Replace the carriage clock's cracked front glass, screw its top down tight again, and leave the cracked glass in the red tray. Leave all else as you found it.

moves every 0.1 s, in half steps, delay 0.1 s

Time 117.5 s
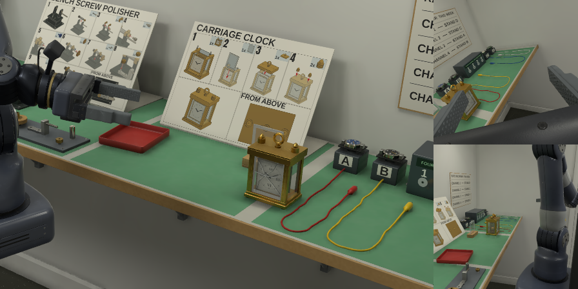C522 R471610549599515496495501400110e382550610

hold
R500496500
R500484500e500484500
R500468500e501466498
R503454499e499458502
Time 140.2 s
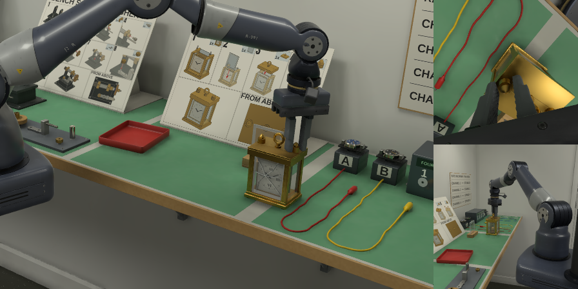C522 R551648607500600500404500473022e470567597

R498498499498610499500
R497498501498610499500
R497498501500610500500
R498498499500610500500
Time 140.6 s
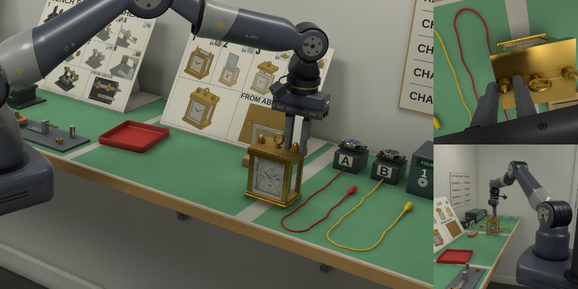C522 R551648607500600500415500553022e470567597

R498500499498610499500
R500500500498610499500
R500498500498610499500
R498498499498608499500
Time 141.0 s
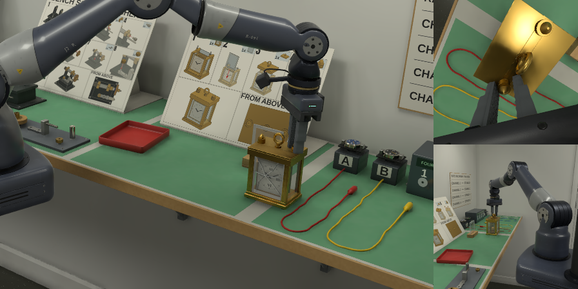C522 R551648607500600500482500598022e470567597

R498498499498610499500
R498498499498610499500
R498498499498612499500
R498498499499612497500
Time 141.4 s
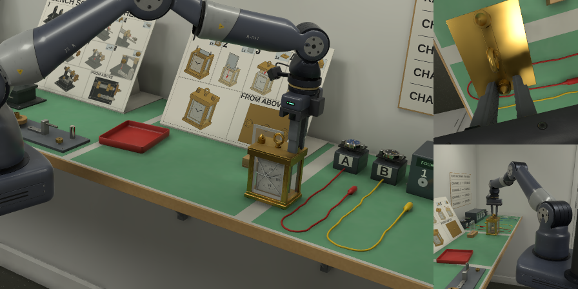C522 R551648607499600500560501580022e471568597

R498498499499610497500
R499496497498610499500
R499498497500610500500
R498498499498610499500
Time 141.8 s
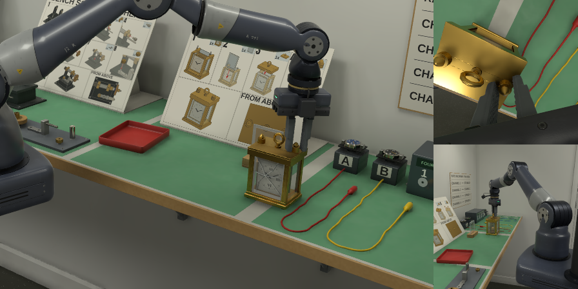C522 R552648607500600500600500510022e471568597

R496498498498608499500
R497498501498610499500
R498498499498612499500
R498498499498602499500
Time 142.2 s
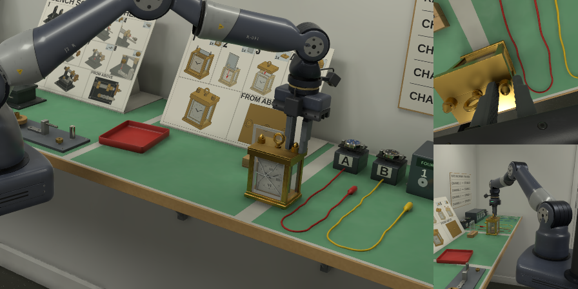C522 R552648607500600500567500426022e471568597

R496498498499562497500
R496498498501522498500
R497498501500504500500
R498500499500500500478
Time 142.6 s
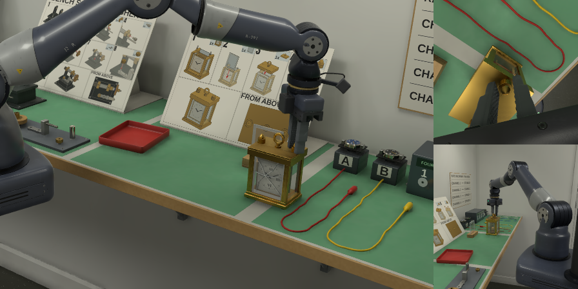C522 R551648606500600500534500406022e470567597

hold
hold
hold
R498498499500492500500
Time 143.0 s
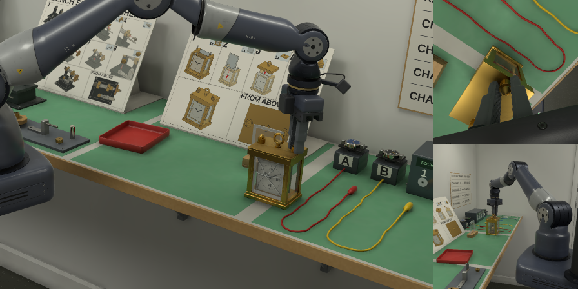C522 R552648607500600500534500406016e470567597

R498498499500454500500
R498498499500414500500
R498498499502394501500
R498498499502388501500
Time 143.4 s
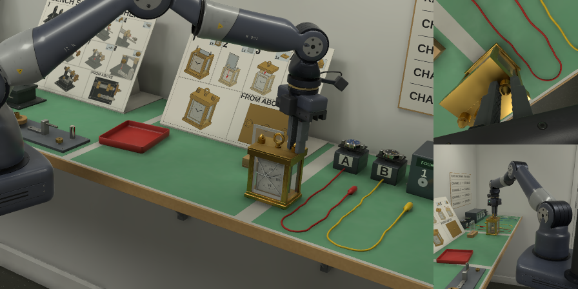C522 R552648607500600500563500422016e470567597

R500498500502390501500
R500498500502390501500
R500498500502392501500
R500498500502388501500
